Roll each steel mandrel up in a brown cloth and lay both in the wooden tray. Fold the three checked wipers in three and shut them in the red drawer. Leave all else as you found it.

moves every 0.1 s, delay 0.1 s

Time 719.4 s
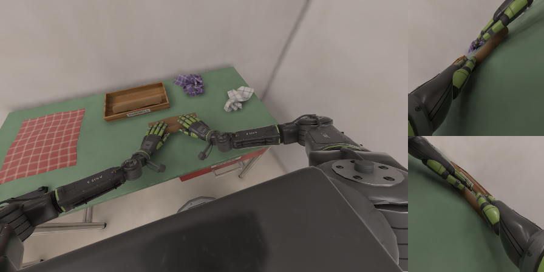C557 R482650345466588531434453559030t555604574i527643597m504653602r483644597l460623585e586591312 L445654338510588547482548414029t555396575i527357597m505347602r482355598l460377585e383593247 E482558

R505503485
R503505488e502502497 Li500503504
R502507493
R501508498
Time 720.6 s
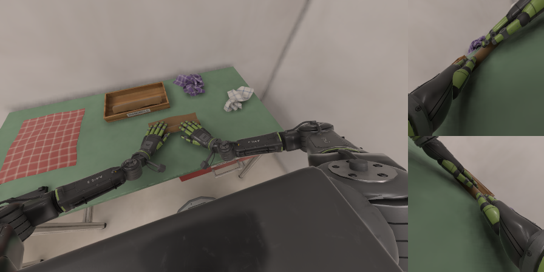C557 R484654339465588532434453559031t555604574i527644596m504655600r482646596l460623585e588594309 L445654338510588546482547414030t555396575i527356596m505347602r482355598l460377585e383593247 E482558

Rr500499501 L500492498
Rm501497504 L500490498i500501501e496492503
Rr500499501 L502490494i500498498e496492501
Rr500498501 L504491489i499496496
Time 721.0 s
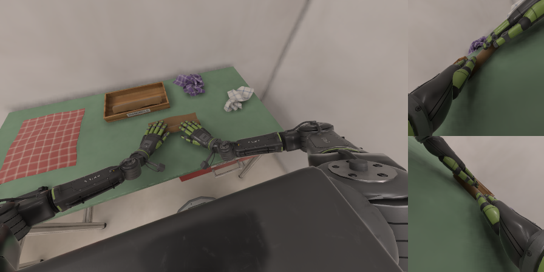C557 R484654339465588532434452559030t555604574i527643597m504654601r482646597l460623585e588594308 L445652337509588546482547413027t555396575i527361601m505347602r482355598l460377585e381591248 E482558

L505493486
Rm501496504 L505496485
L505500484
Rm501496504 L505503485
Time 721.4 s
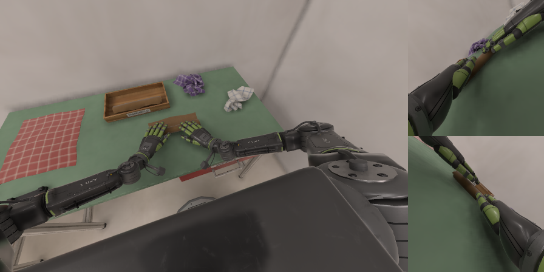C557 R484654339465588532434452559030t555604574i527643597m504654601r482644597l460623585e588594308 L447649332509589546482546413029t555396575i527357597m505347602r482355598l460377585e380590246 E482558

Ri499499501m501496505 L504506489
L502506493
Rr501500501 L501508497
L501508499
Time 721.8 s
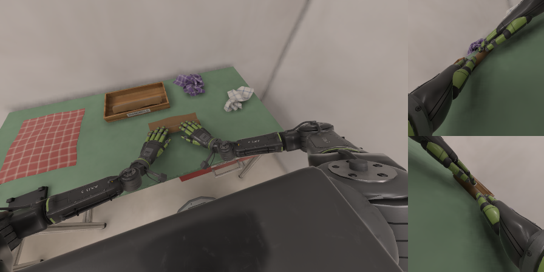C557 R484654339465588532434452559030t555604574i527643597m504654601r482644597l460623585e588594308 L448651327509589546482547413029t555396575i526357597m505347602r482355598l460377585e380592243 E482558

Rr500500501 L501506499
hold
Lm500503503
Ri501500500 L500502499m500503504r501502503
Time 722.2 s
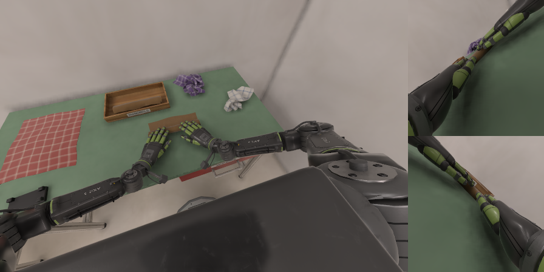C557 R484654339465588532434452559030t555604574i526643597m504654601r482645598l460623585e588594309 L448653327509588547482548414030t555396575i526357597m504344599r482354595l460377585e381594242 E482558

Rm501495505r500499500 Lm500504504r501503503
R500502502 L499502502m500504505
R499501505 L498502505m500504505r501503503e500497507
R498501507r500501500 L497502507m500504505r501503503e500496508
R498501508i499500500m501496505 L497502507m500505505r501503503e500497507
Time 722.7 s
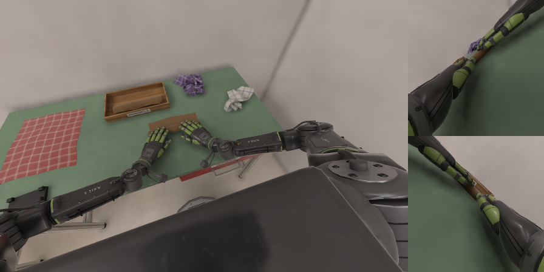C557 R483654340465588532434452559030t555604574i527643597m504653602r482644598l460623585e587594309 L448653328509588547482548414030t555396575i527357597m504345600r482354596l460377585e381593243 E482558

R498501508i499499501 L497502507m500505505r501502503
R498502507r500499500 L497502507i500501501
R498502507i499498502 L497502507
R498502507i499498503m500497503 L497503507m501503504
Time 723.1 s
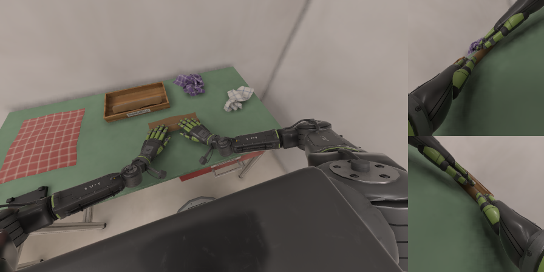C557 R482654344465588532434452558030t555604574i527645595m505652603r482645597l460623585e586594310 L447653332510588547482548414030t555396575i527355595m504347602r483356598l460377585e381593245 E482558

R499502505 L498502505i500503503r500501501
Ri499497504m500498502 Li500504504
Ri499496505m500499501 Li500504505
Rr500500501 Lm500502502r500499499
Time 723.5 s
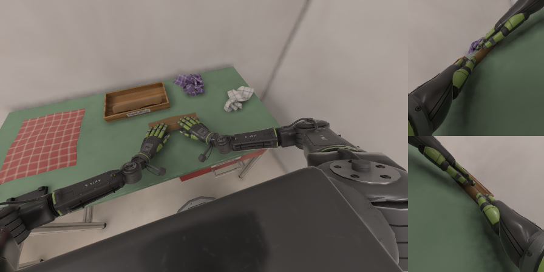C557 R481654346465588532434452558030t555604574i527645595m504651604r482645597l460623585e585594311 L446653335510588547482548414030t555396575i527355594m504348603r483357599l460377585e382593246 E482558

Ri499496505m501500500 Li499504505r500499498
R500502501 L499503501i499505506m500501501r500499498
R499502505i499495506m501500500 L498503504
R499502507m501500500 L497504506m501500500
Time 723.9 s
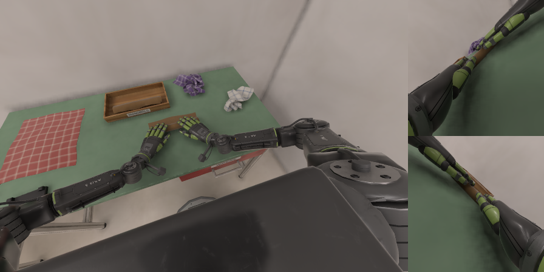C557 R481654347465588532434452558030t555604574i526645595m504652603r482645598l460623585e585594311 L446653335510588547482548414029t555396575i527355595m504348604r483356598l460377585e382593246 E482558

R499503508i500494506m500501499 L497504507i500506507
R498503508 L497503507
R498503507i500494506 L497503507i500507508
R499503507 L497503507m500499499
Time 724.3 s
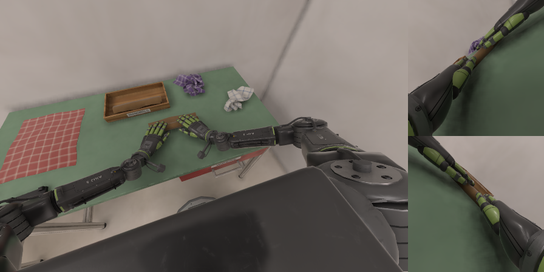C557 R480654350464588532434452558030t555604574i527645595m505653603r482645598l460623585e583594312 L445654338510588547482548414030t555396575i527354594m505348603r483356597l460377585e382593248 E482558

R499503507i500494507 L497503507i500508508
R499502506 L498503505i499508508
R500502502m500500499 L499503502i499507508
Re498496504
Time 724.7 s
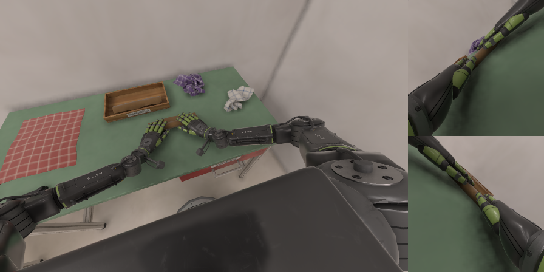C557 R479655353465588532434452559030t555604574i526644597m505653602r482645598l460623585e582594313 L444654342510588547482548414029t555396575i527356596m505347603r483356597l460377585e383593249 E482558

hold
hold
L499504499i500507507
R500503502 L498504502
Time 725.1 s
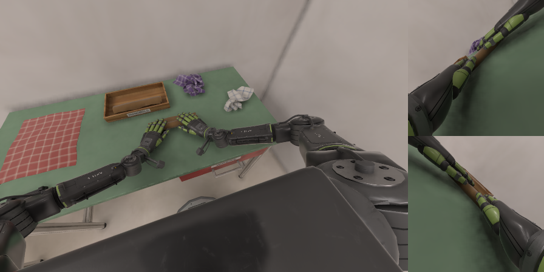C557 R479655353465588532434452559029t555604574i526643597m505653602r482645598l460623585e582593314 L444653342510588547482548414029t555396575i526356597m505347603r483356597l460377585e383593249 E482558

R499503506 L497504506i500507507
R498503508 L496504507e501496509
R498502508 L496504507e501495509
R498502507i501496504 L497504507
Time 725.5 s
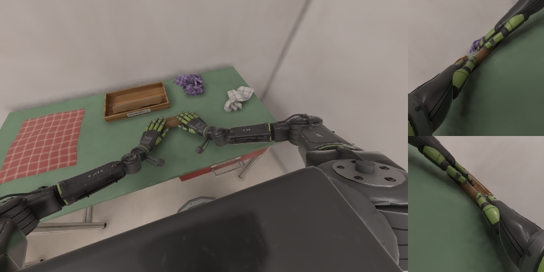C557 R478655356465588532434452559029t555604574i526643598m505653602r482645598l460623585e580593315 L443654344510588547482548414029t555396575i527357598m505347603r483356597l460377585e383592251 E482558

R499502507 L497504507i499505506
R499502507 L496504507
R498502507i500498502 L497503506
Ri500499502 L498503503i499506506
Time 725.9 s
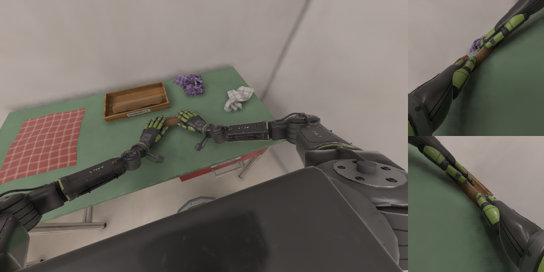C557 R477655359465588532434453559028t555604574i527641599m505653602r482645598l460623585e579593316 L442654347510588547482548414029t555396575i527357597m505347603r483356597l460377585e384592253 E482558

R500501501i500499501 L498504501
Ri500499502 L499504499i500504504
Ri500498502
Ri500498502
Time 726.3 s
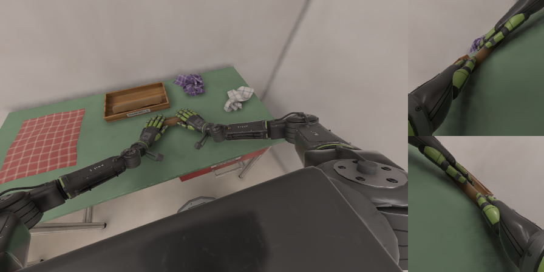C557 R477655360465588532434453559029t555604574i527643598m505653602r482645598l460623585e578593316 L441654349510588547482548414028t555396575i527358598m505347603r483356597l460377585e384592254 E482558

Li500503503
Ri500499501
R501498499
R501494499 Li499502503
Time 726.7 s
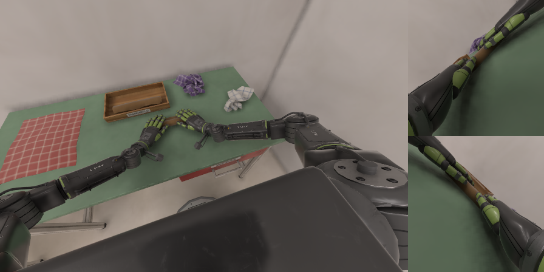C557 R477655360465588531434453559029t555604574i527643598m505653602r482645598l460623585e578593316 L441654349510588547482548414029t555396575i527358598m505347603r483356597l460377585e385592254 E482558

R500491499i500499501
R500489498i500501499
R501489494i500502498
R504491490
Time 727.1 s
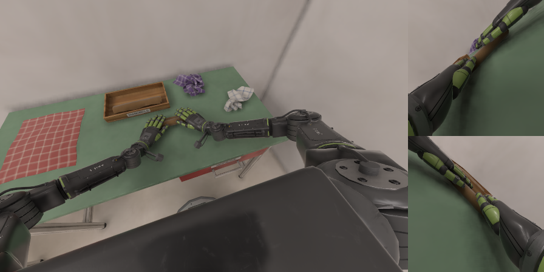C557 R477652360466588531434453559029t555604574i527642598m505653602r482645598l460623585e579590317 L441654349510588547482548414030t555396575i526356596m505347603r483356597l460377585e385592254 E482558

R505493487
R505496485 Li500504505
R505500484
R505502484e505501496 Li501505505
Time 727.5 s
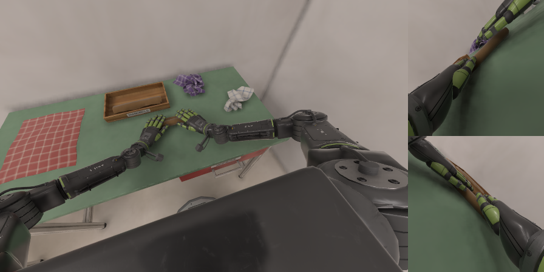C557 R479650354466588531434453559030t555604574i527644597m505653602r482645598l460623585e582589316 L441654349510588547482548414030t555396575i526355596m505347603r483356597l460377585e384592254 E482558

R504505487 Li501504504
R502506492 Li501505504
R501508496 Li500504504
R500509499
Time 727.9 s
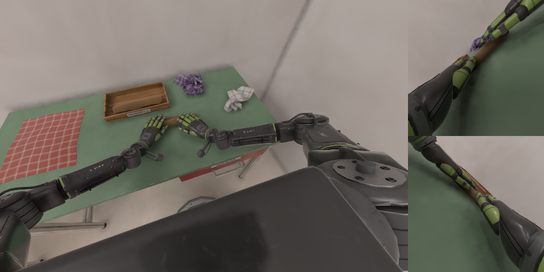C557 R480652349465588531434453559030t555604574i527644597m505653602r482645598l460623585e584591314 L441654349510588546482547414029t555396575i527358597m505347603r483356597l460377585e385592254 E482558

R500507499
hold
Rm500499502 Li500503503
Rm500499503
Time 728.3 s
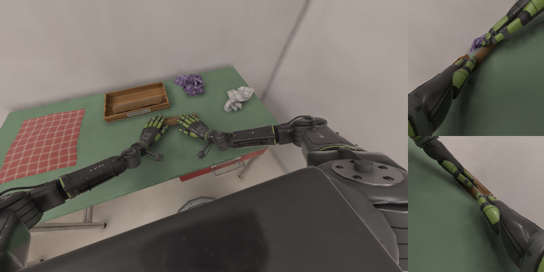C557 R480654350465588532434453559030t555604574i527644596m504654600r482646597l460623585e583593313 L441654349510588546482547414029t555396575i527357597m505347603r483356597l460377585e384592254 E482558

Ri500499501m500498503
Rm500497503r500498501 L500499498i499502503
Rm500497503 L500495498
Rm500497503r500498501 L500492498
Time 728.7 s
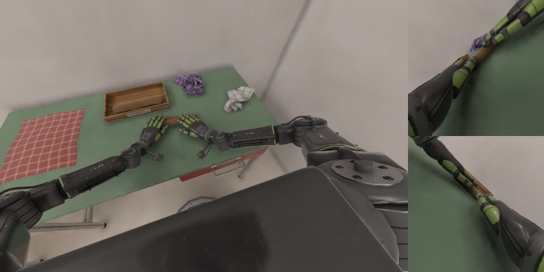C557 R480654350465588532434452558030t555604574i527644597m504654601r482645597l460623585e583593312 L441654349510588546482547414029t555396575i527358598m505347603r483356597l460377585e384591254 E482558

L500490498i500501502
Rm500497504r501499502 L502490495i500499499
Rr501499502 L503491490i500498497
L505493486
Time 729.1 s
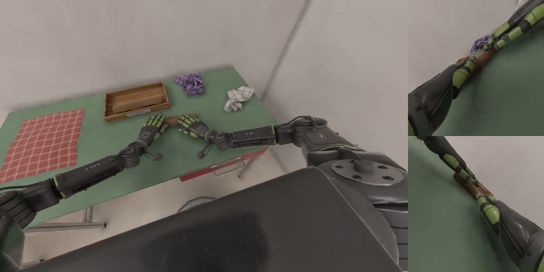C557 R480654349465588532434452558030t555604574i527644597m504654601r482645597l460623585e583593312 L442651347509589546482547413028t555396575i526359600m505347603r483356597l460377585e383589254 E482558

L505496484e496498495
R501502499i499499501 L505500484e497500494
Rr500499501 L505502485e499503493
L504505488e500504494
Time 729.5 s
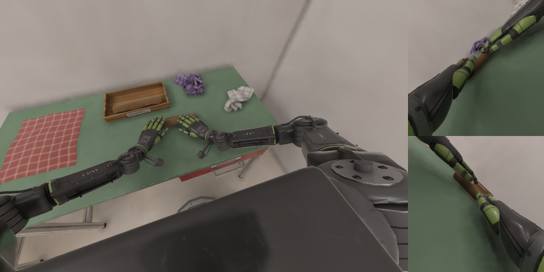C557 R480654350465588532434452558030t555604574i527643597m504654601r482644598l460623585e583593312 L444649340509588546482547413029t555396575i526357597m505347603r483356597l460377585e381588251 E482558

Rm500496504 L502506493
L502508496
L501508498
Rr500500501 L500507499
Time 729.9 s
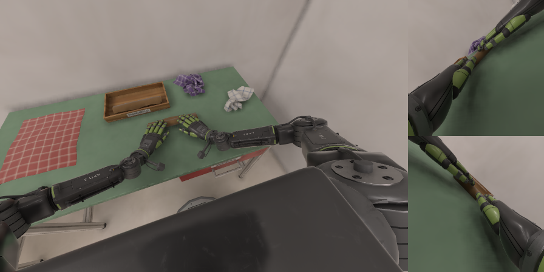C557 R480654350465588532434452558030t555604574i527643597m504654602r482644597l460623585e584593312 L445652338509588546482547414030t555396575i526357597m504346601r482355597l460377585e381590249 E482558

Lm500502502
L501503499r500502503
Lm500504504
Rm500496505 Lm500504505r500503504
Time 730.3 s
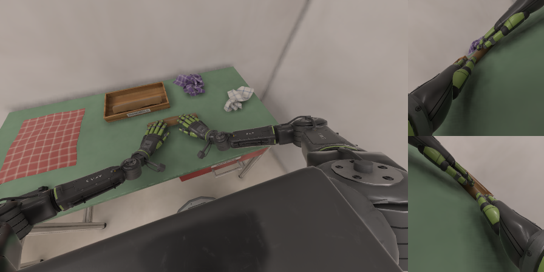C557 R480654350465588532434452558030t555604574i527643597m504654601r482645597l460623585e583593313 L445653338509588547482548414031t555396575i526357597m504344598r482353595l460377585e382592248 E482558

R500502501r501500500 L500502501m500505506r500503505
R499502504 L498502504r500504505
R498502507 L498501506m500506507
R498502508i500499501r500499500 L497502507r500504505
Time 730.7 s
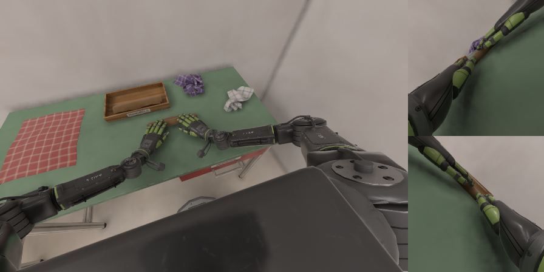C557 R480654351465588532434452558030t555604574i527644596m504654602r483646597l460623585e583593313 L444653340509588547482548414030t555396575i526357597m504345600r482354596l460377585e382592249 E482558

R498501508r499500500 L497502508m501505506
R498502508r499500500 L497503508m501505506r501503504
R498502507 L497503507r501502502
R498502507i500497503m500497503 L497503507i500501502r501501501
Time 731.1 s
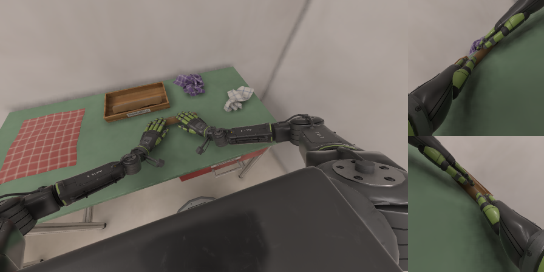C557 R478654355465588532434452558030t555604574i527645594m504653603r482645597l460623585e581593314 L443653343509588547481548414030t555396575i527356595m504347603r482355598l460377585e383592251 E482558

R498501506i500497504m500497502 L498503505r500501500
Ri500496505m500498501 Lm501503502
Lm500502502r500501500
R501502499m500501499 Li500502503m500501501r500501500
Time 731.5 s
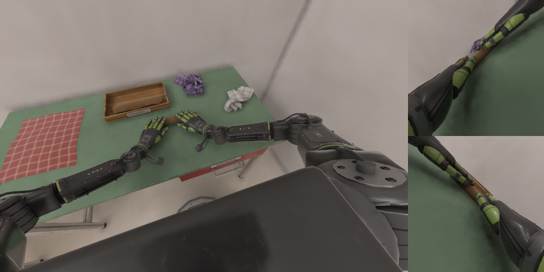C557 R478654357465588532434452558029t555604574i527645594m504650605r482645598l460623585e580593315 L442653345509588547481548414029t555396575i527355595m505349605r483355598l460377585e383592252 E482558

Ri500495506m500502499 Lr500501500
R500502501m500502498 L500504501m501500500r500501499
R499502504i500494507m500502498 L498504504i500501501r500500498
R498502507 L497504507m500499499r500499496
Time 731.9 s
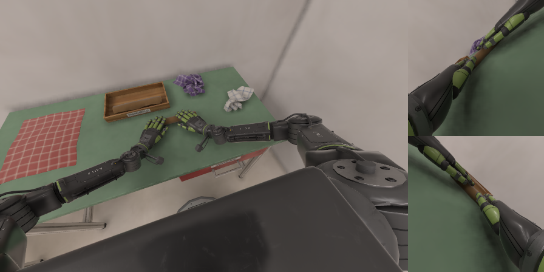C557 R478654357465588532434452558030t555604574i527645595m504652603r482645598l460623585e580593315 L442653346509588547481548414029t555396575i527355596m504349604r483355598l460377585e383592252 E482558

R498503508 L497504508m500499499r499498495
R498503508i500493507e493496506 L498503508e502496510
R498502507i500493508 L498503507m500499499r500500501e502495510
R498503507i500493508 L497503507i500503502r501502504
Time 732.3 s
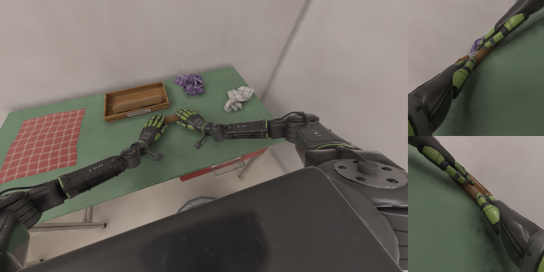C557 R476654361465588532435452559030t555604574i527645595m504654602r482645598l460623585e578592316 L441653349510588547482548414030t555396575i527354594m505348603r482354594l460377585e384591254 E482558

R499503506 L497503507i500503502
R499503505 L498503505i501503501r500501501
R500503502i500493507 L499503502i501502500
hold
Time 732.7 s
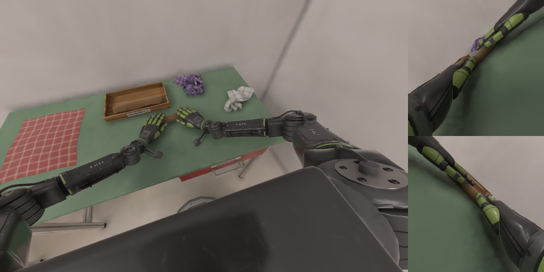C557 R475654364464588532434452558030t555604574i527644597m504654602r482645598l460623585e576592317 L440654352510588547482548414031t555396575i527354594m505347602r483356598l460377585e385591256 E482558

Li500503503
Li500504505
R501503500 L499500501
R500503504i500495506 L498501504
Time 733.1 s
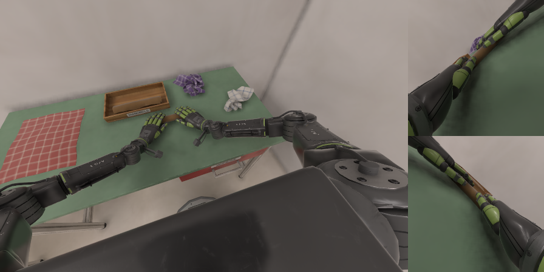C557 R475654364464588532434452558029t555604574i527643597m504654602r482645598l460623585e576592317 L440654352509588546482547414030t555396575i527355593m505347602r482355597l460377585e385591256 E482558

R498503507 L497502507i499504505
R498503507 L497502507i499504506
R498503506i499495506 L498502507
R498503506i499495505 L498502507i498506508
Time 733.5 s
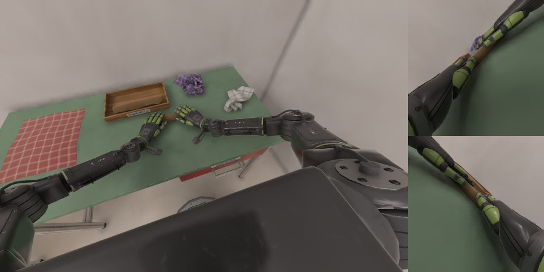C557 R474654367465588532434452558030t555604574i527643598m504654602r482645598l460623585e574592318 L439654355509588546482547414030t555396575i528355593m505347602r482355597l460377585e386591257 E482558

R498503507 L497503507
R499503507 L497503507i499507508
R499502505i500497503 L497504505i499507508
Li499507508
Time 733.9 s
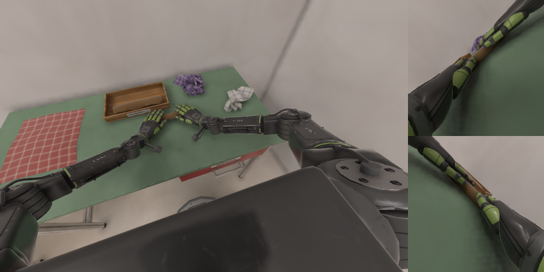C557 R473655370465588532434453559029t555604574i526641599m504654602r482645598l460623585e572592319 L438654359510588547481548414030t555396575i527355595m505347602r482355597l460377585e387591259 E482558

Ri500498502 Li499507508
Ri501499501
Li499507508
R501500499 L500503498
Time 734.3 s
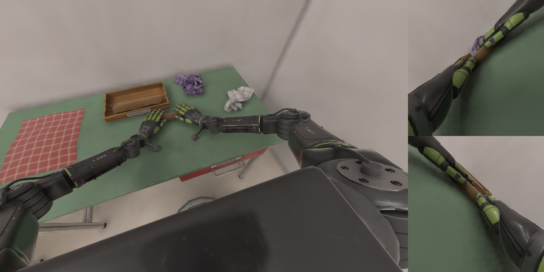C557 R473655370465588532434453559029t555604574i526642599m504654602r482645598l460623585e572592319 L438654359510588547482548414030t555396575i527356596m505347602r482355597l460377585e387591259 E482558

R501498499i500499501 L500501498
R500496499 L499499498
R500494499 L499497499
R500492499i500501499 L499495499
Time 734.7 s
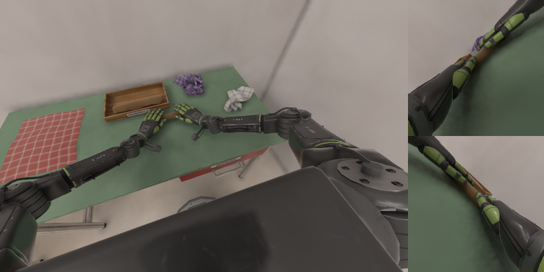C557 R473654370466588531434453559029t555604574i527641599m504654602r482645598l460623585e572591319 L438653359510588546481547414029t555396575i527358599m505347602r482355597l460377585e387590259 E482558

R500492499i500502498 L499494499
R500492499 L500493499i499502502
R500492499 L501492499i499500499
R500492498 L501492498i501496495
